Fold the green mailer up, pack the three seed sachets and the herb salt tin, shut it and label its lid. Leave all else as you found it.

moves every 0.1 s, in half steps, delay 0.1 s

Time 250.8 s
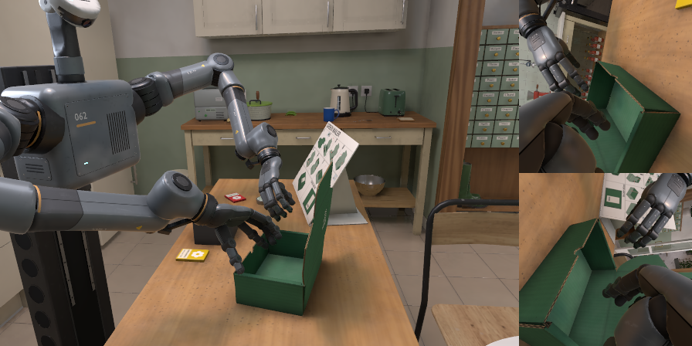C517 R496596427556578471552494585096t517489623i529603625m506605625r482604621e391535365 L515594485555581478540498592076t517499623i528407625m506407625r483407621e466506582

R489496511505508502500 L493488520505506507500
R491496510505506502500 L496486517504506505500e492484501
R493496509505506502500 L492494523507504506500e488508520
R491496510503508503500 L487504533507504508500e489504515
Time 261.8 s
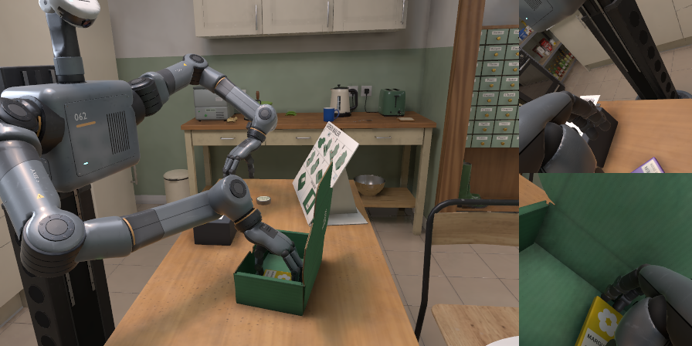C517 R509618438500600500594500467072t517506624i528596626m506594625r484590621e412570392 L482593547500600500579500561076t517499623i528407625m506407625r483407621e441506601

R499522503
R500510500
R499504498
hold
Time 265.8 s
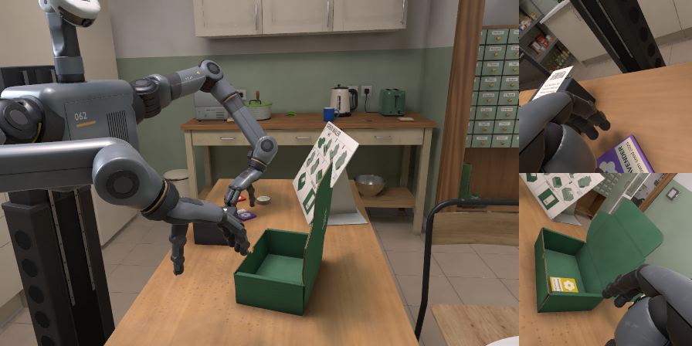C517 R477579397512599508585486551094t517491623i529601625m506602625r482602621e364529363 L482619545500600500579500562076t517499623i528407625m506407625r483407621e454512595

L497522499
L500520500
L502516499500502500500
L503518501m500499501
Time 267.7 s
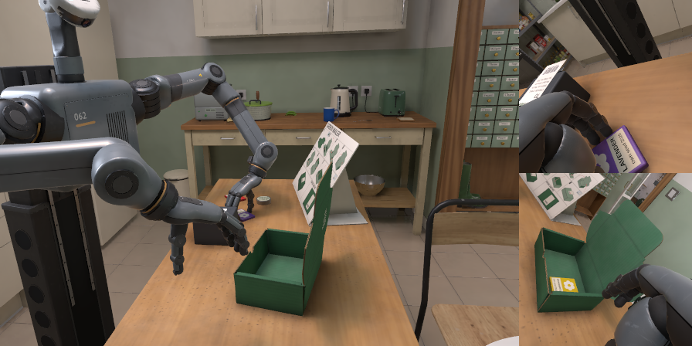C517 R477579397512599508585486551094t517491623i529601625m506602625r482602621e364529363 L482623544500600500579500561054t517488623i527419625m506417624r484420621e457514594

Li500499500m500505500r500499500
Lt500499500i500501500m500499500r500501500
Lt500493500i500503500m500499500
Lt500489500i500505500m500499500
L498498501t500491500m500501500
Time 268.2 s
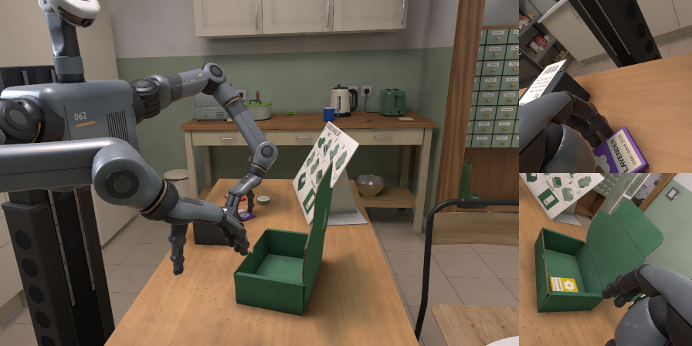C517 R477579397512599508585486551094t517491623i529601625m506602625r482602621e364529363 L482623544500600500579500561053t517489623i527419625m506420624r485422621e456514594

L500480500i500505500m500503500r500502500
L500458500t500493499i500506499
L500432500t500493499m500504499
L500412500t500492499
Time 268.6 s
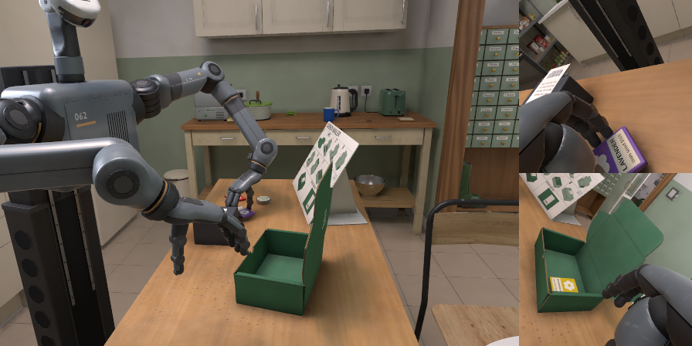C517 R477579397512599508585486551094t517491623i529601625m506602625r482602621e364529363 L482619544500600500579500561049t517486624i526421625m506421625r485422621e454512595

L503404490500496500500
L505406479500492500500
L512430448501486502500
L520458417501476502500m500501500r500502500
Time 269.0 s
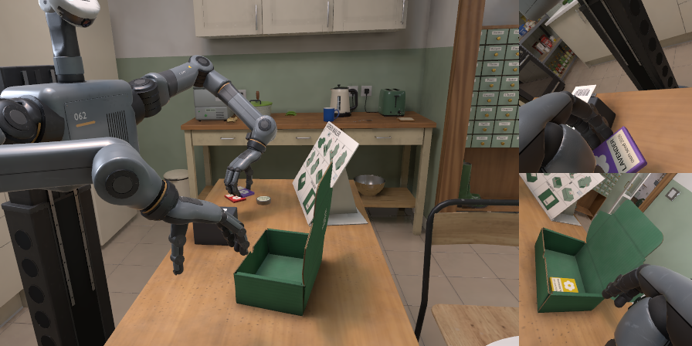C517 R477579397512599508585486551094t517491623i529601625m506602625r482602621e364529363 L482599543501600500578500563047t517486623i526422624m506422624r485423621e445507600

L525482398500470500500
L526496389500468500500e551498465
L524502390500468500500e555498460
L525502392499468498500e554500456
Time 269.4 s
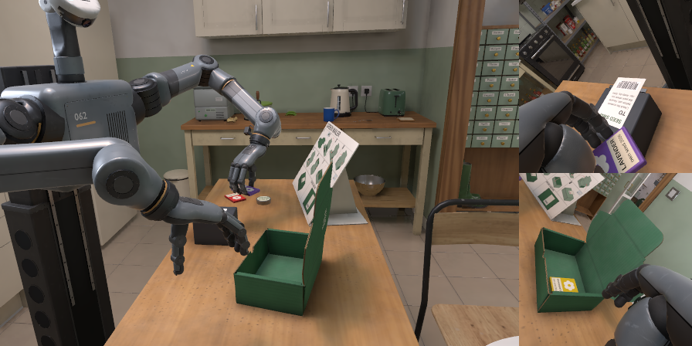C517 R477579397512599508585486551094t517491623i529601625m506602625r482602621e364529363 L487593523500600501563500577047t517485623i526422624m506422624r485423621e453507595

L525504392497468499500e551502455
L524504390497468499500
L524504390499468498500
L526502389499468498500
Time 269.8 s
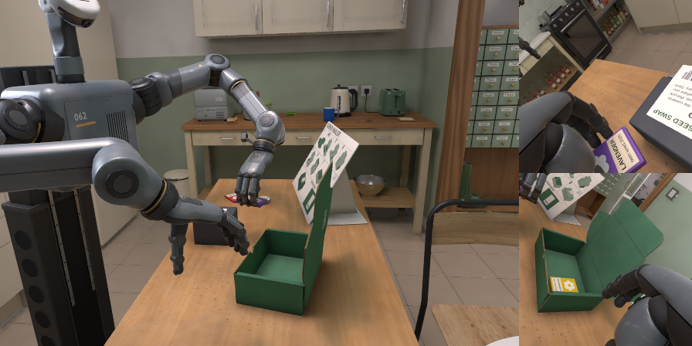C517 R477579397512599507585486551094t517491623i529601625m506602625r482602621e364529363 L492594499499600501544500590047t517485623i526422624m506422624r485423621e464507585

L526502389497468499500
R500500500 L524504390497466499500
L524504390499466498500
L526502389499468498500t502493500m500502500r500502499
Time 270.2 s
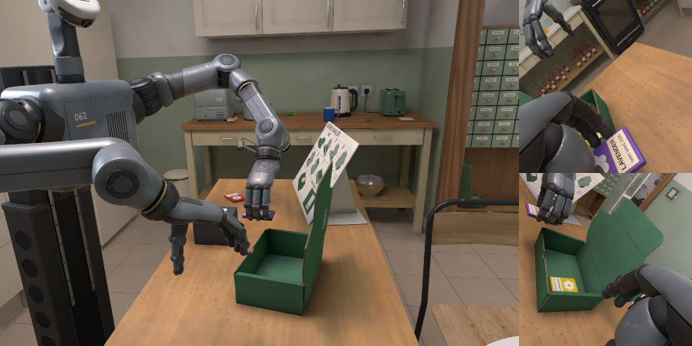C517 R477579397512599507585486551094t517491623i529601625m506602625r482602621e364529363 L497594476499600500521500598047t517485623i526422624m506422624r485423621e475507570

L527502391499468498500
L525504392499468498500
L525506392499468496500
L523514399499470496500
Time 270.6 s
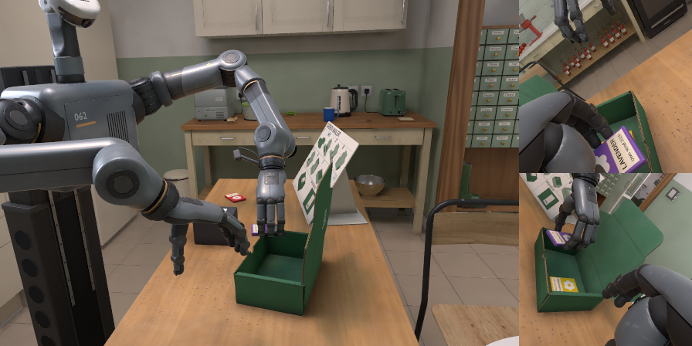C517 R477579397512599507585486551094t517491623i529601625m506602625r482602621e364529363 L503595453499600501498499600047t518485624i526422624m506422624r485425620e481504550

L517544432499480498500
L509576467499490498500
L504590494
L503584503
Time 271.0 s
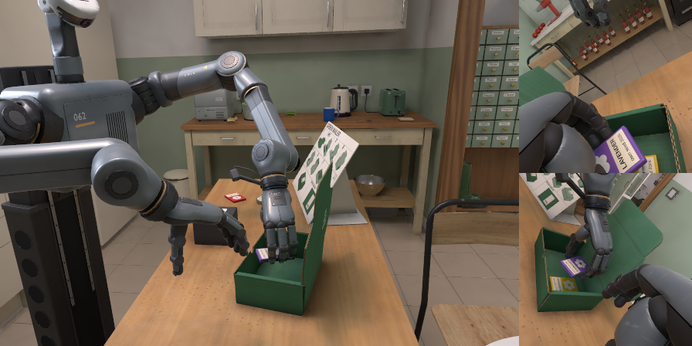C517 R477579397512599508585486551094t517491623i529601625m506602625r482602621e364529363 L506603437499600501482499598046t518485624i526422624m506422624r485425620e483508532

L501564502t499493499i500504500
L498548501
L498534501
L500524500
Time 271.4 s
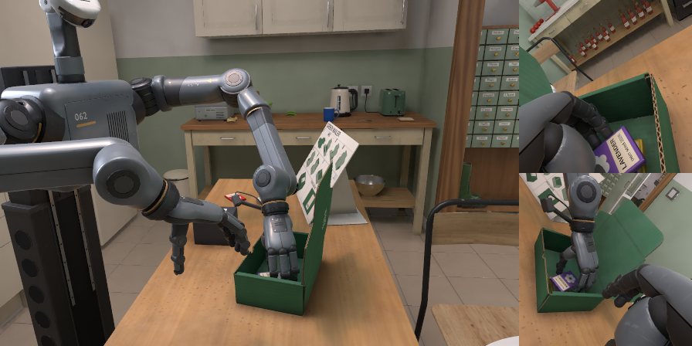C517 R477579397512599507585486551094t517491623i529601625m506602625r482602621e364529363 L506618438500600500482500598046t517485624i526422625m506422624r485425620e484519530

L500512500
hold
hold
Lt501495500i500503500m500501500r500500501
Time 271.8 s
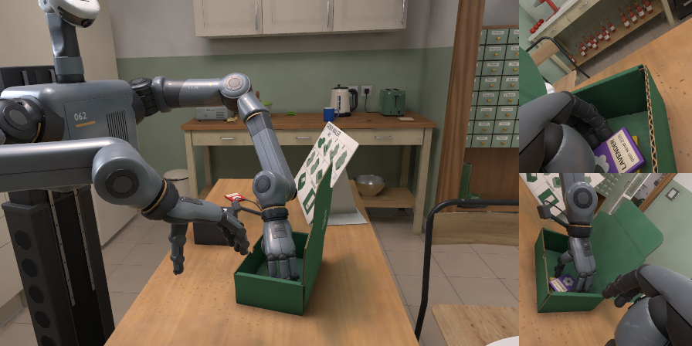C517 R477579397512599508585486551094t517491623i529601625m506602625r482602621e364529363 L506620437500600500482500598046t517485624i526422625m506422624r485425620e484521530

Lt500498500i500501500r500500501
Lt500501500i500499500m500499500r500499500
Lt500501500i500498500m500498500r500499499
Lt500502500i500498500m500497500r500498499
Lt500502500i500497500m500496501r500497500
Lt500506500i501494500m500492501r499492500
Lt500512500i501489500m500485501r499487501
Lt500515500i501486500m500477500r499485500
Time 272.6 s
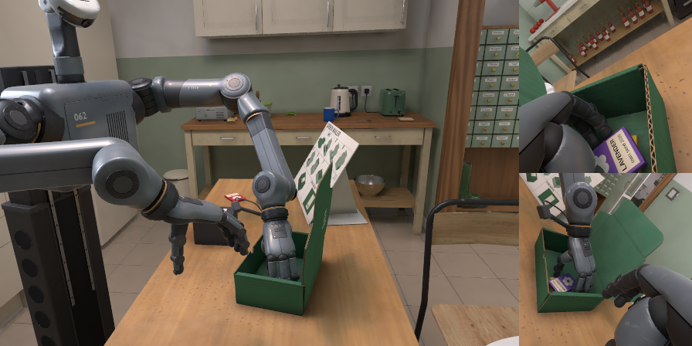C517 R477579397512599508585486551094t517491623i529601625m506602625r482602621e364529363 L506621437500600500482500598053t517489624i527418625m506421623r484420620e484521530

Lt500516499i502483500m500470499r498482500
Lt500514498i501486499m500474498r499485500
Lm500492500
Lm500503501r500495500
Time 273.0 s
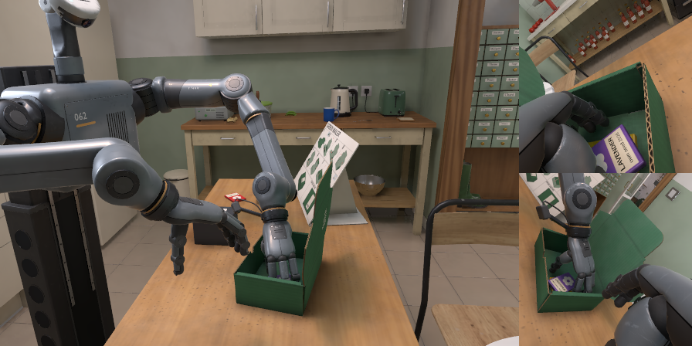C517 R477579397512599508585486551094t517491623i529601625m506602625r482602621e364529363 L506621437500600500482500598096t517507623i529398625m506391623r483400621e484522530

Lm500507502
hold
hold
Lm500501500
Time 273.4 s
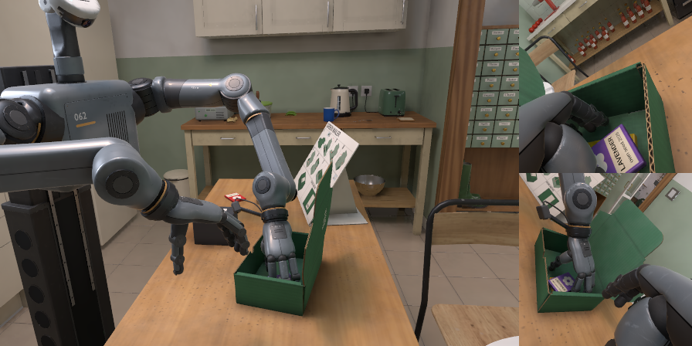C517 R477579397512599508585486551094t517491623i529601625m506602625r482602621e364529363 L506621437500600500482500598096t517511622i529399625m506394625r482395621e484522530

hold
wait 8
L501494502
L500460500
L500426500
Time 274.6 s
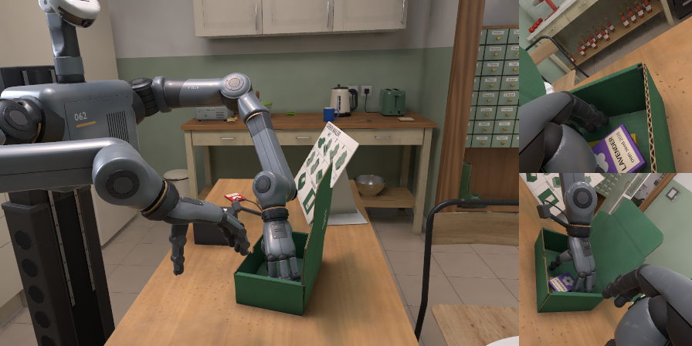C517 R477579397512599508585486551094t517491623i529601625m506602625r482602621e364529363 L506620438500600500482500598096t517511622i529399625m506395625r482395621e484521530

L500406500
L497408510
L490430540500496500500
L484456575501494502500
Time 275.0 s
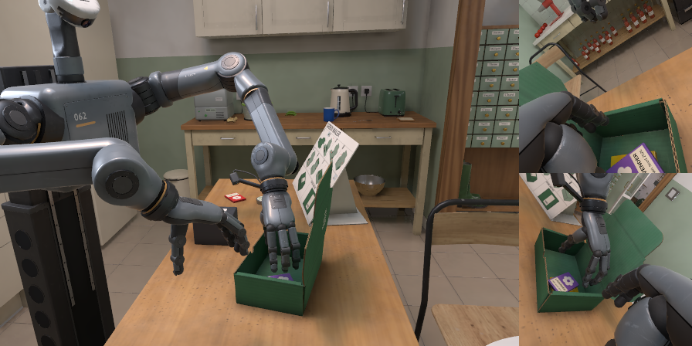C517 R477579397512599508585486551094t517491623i529601625m506602625r482602621e364529363 L506601439501600500482500598096t517511622i529399625m506395625r482395621e483507533

L480480598501494502500
L477494607500494500500
L476498610500492500500
L478498609501492502500
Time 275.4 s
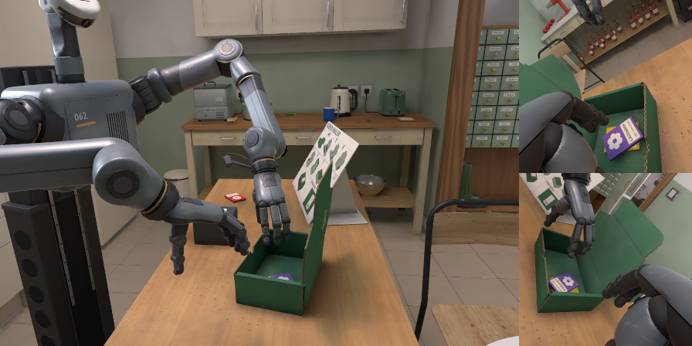C517 R477579397512599508585486551094t517491623i529601625m506602625r482602621e364529363 L501597460501600500476501597096t517512622i529399625m506395625r482395621e479497549

L477500607503494501500
L476500610503494501500
L476500610501492502500e443506603
L476500610501492502500e433522609
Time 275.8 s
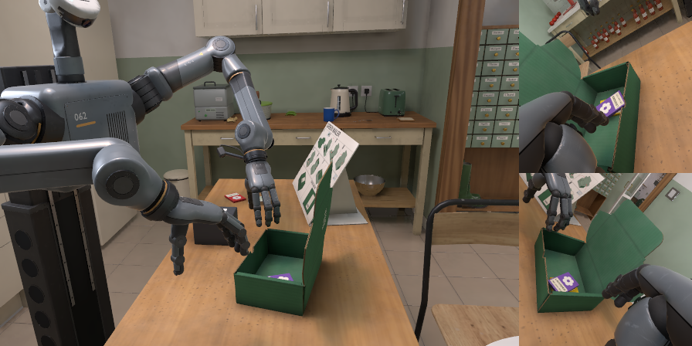C517 R477579397512599508585486551094t517491623i529601625m506602625r482602621e364529363 L496596483500600500471500596096t517512622i529398625m506395625r482395621e470494569

L476500612503494501500e418534611
L477500612503494501500e402544608
L477500612503492501500e388548599
L477500614503492501500
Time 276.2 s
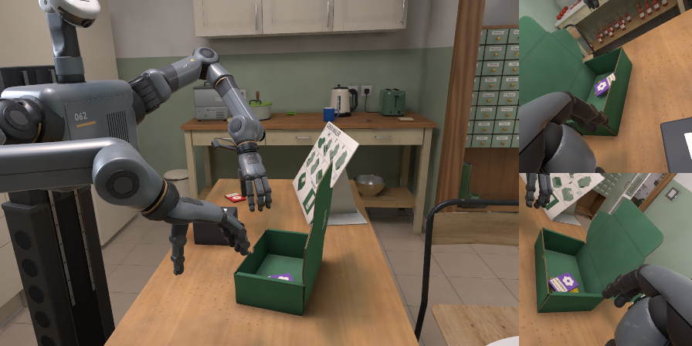C517 R477579397512599508585486551094t517491623i529601625m506602625r482602621e364529363 L491596506500600499466501594096t517512622i529398625m506395625r482395621e452501593

L477500614503492501500e378526557
L476500610501492502500e384510538
L477500614503494501500e387496524
L477498612502494499500e398488507
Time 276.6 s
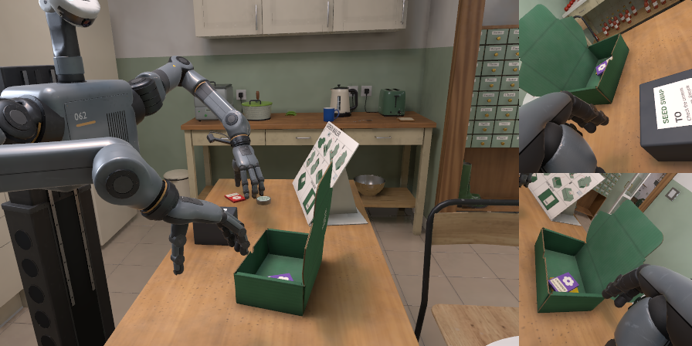C517 R477579397512599508585486551094t517491623i529601625m506602625r482602621e364529363 L485595530500600499460501592096t517512622i529398625m506395625r482395621e426507606

L476498610502492499500e411482496
L476498610501492502500e422476491
L476498610501494502500e437472486
L476500610500492500500e446468482
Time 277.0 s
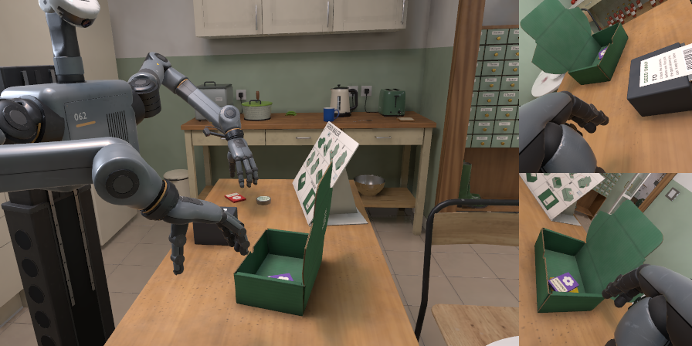C517 R477579397512599508585486551094t517491623i529601625m506602625r482602621e364529363 L480595554500600499456501590096t517512622i529398625m506395625r482395621e405503607

L475500608500492500500e461466481
L478500605503494501500e478468483
L480514598503494501500e498472488
L482534582500494500500e518482495
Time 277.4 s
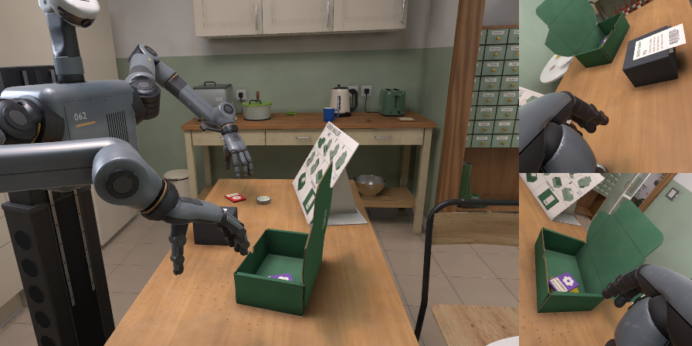C517 R477579397512599508585486551094t517491623i529601625m506602625r482602621e364529363 L475595577500600500451500587096t517512622i529398625m506395625r482395621e396497603

L490562551e545494506
L496576519e560506511
L501554502
L500520500
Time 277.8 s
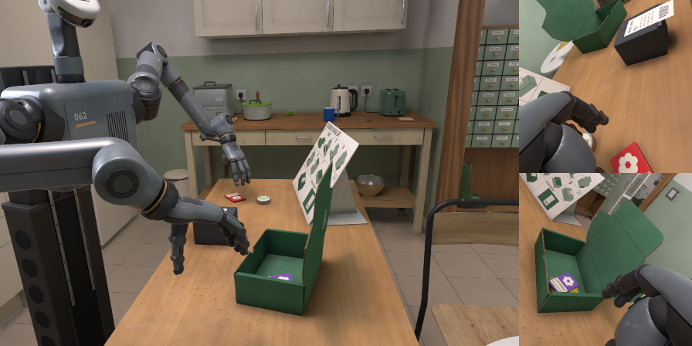C517 R477579397512599507585486551094t517491623i529601625m506602625r482602621e364529363 L473608586500600499449501586096t517512622i529398625m506395625r482395621e404495603

hold
L497498499502500499500
hold
hold
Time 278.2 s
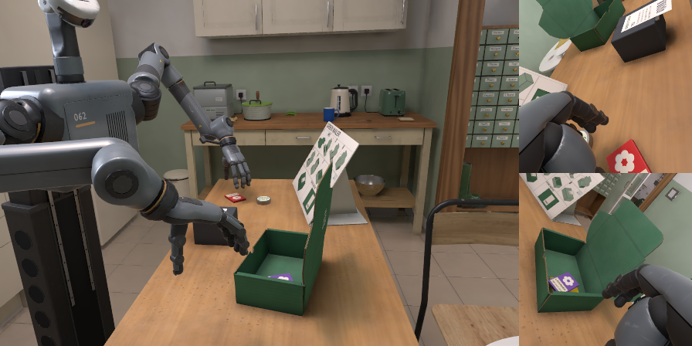C517 R477579397512599508585486551094t517491623i529601625m506602625r482602621e364529363 L473609586500600500449500586096t517512622i529398625m506395625r482395621e406496604

hold
hold
hold
L501498497
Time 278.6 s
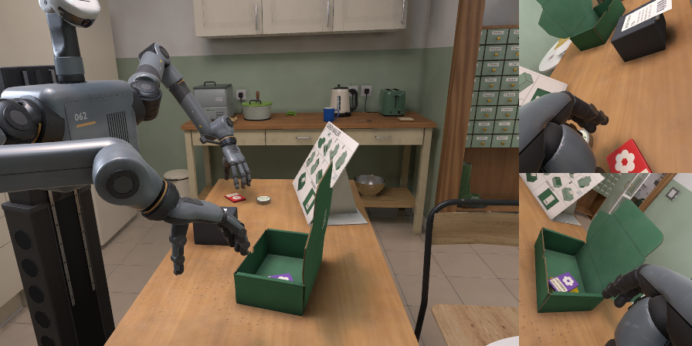C517 R477579397512599508585486551094t517491623i529601625m506602625r482602621e364529363 L473609586500600500449500586096t517512622i529398625m506395625r482395621e406496604

hold
hold
hold
hold
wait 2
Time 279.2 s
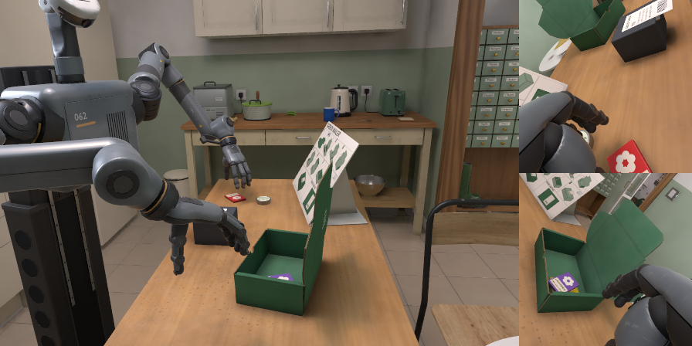C517 R477579397512599508585486551094t517491623i529601625m506602625r482602621e364529363 L473609586500600500449500586096t517512622i529397625m506395625r482395621e406496604

hold
L500504500
L501520497
L502538495e533510507
L504548494e543512507
L504548494e541514506
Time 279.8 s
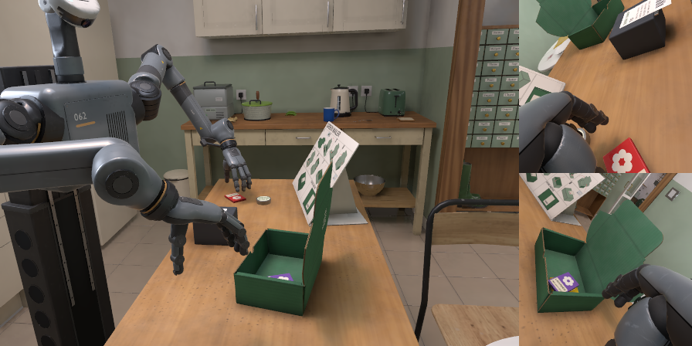C517 R477579397512599508585486551094t517491623i529601625m506602625r482602621e364529363 L474613585500600500449500586096t517512622i529397625m506395625r482395621e409497605

L503540497e532514505
L499530498e525512503
L499522498e520508501
L499518498e517506500
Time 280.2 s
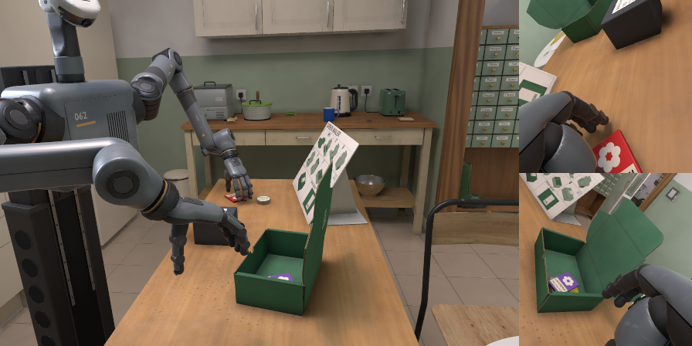C517 R477579397512599508585486551094t517491623i529601625m506602625r482602621e364529363 L474622584500600500449500586096t517512622i529397625m506395625r482395621e417500606

L499516498e515506501
L500518500e515506501
L500518500
hold
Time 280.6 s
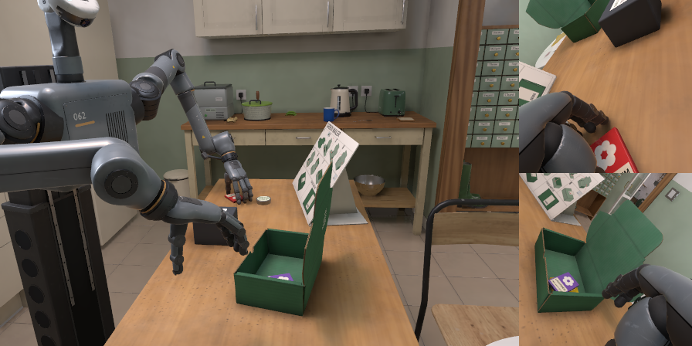C517 R477579397512599508585486551094t517491623i529601625m506602625r482602621e364529363 L474624584501600499449502586096t517512622i529397625m506395623r482395621e420501606

Li500498499
Lt500499501i500497499m500499502
Lt500495502i500499500m500503502r500501500
L501510502t500489502i500503500m500507501r500505500
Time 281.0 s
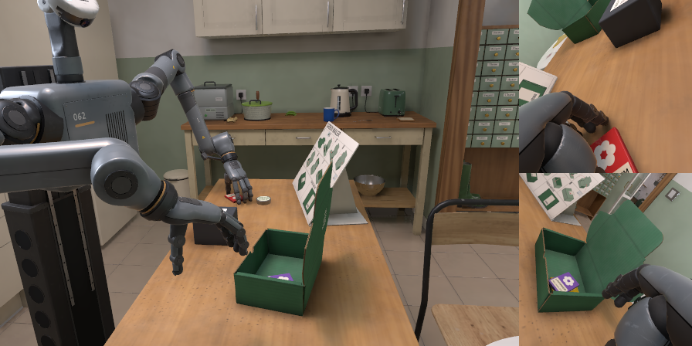C517 R477579397512599508585486551094t517491623i529601625m506602625r482602621e364529363 L474624584502600498449503586096t517512622i529397625m506396624r482395621e420501606

L501502502t500490501
L501500502t500492501i499505500r500505500
Lt500495500i500504500m500507501r500505500
Lt500495500i500505500m500507501r500505500
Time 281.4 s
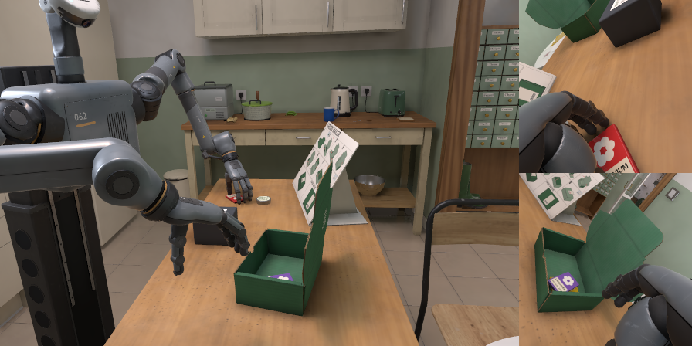C517 R477579397512599508585486551094t517491623i529601625m506602625r482602621e364529363 L475624584501600499449501586085t517502624i528402625m506399624r483400621e419501606

Li500505500r500505500
Lt500495500i500504500r500505500
Lt501500500i500499500m500506500r501505500
Lr501505500
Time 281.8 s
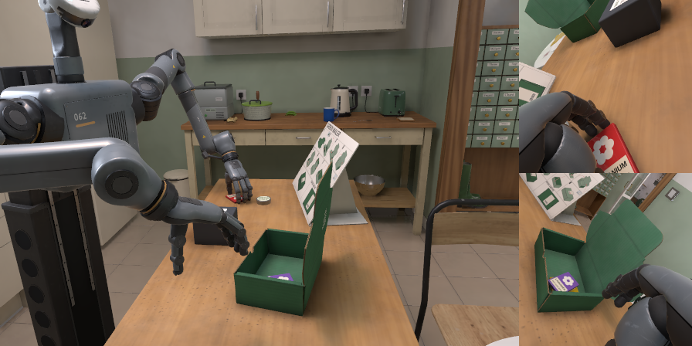C517 R477579397512599508585486551094t517491623i529601625m506602625r482602621e364529363 L474623584500600500449501586079t517499623i528406625m506401624r483407621e419501606

Lt500501500r500501500
Lm500506501
Lm500506501
hold
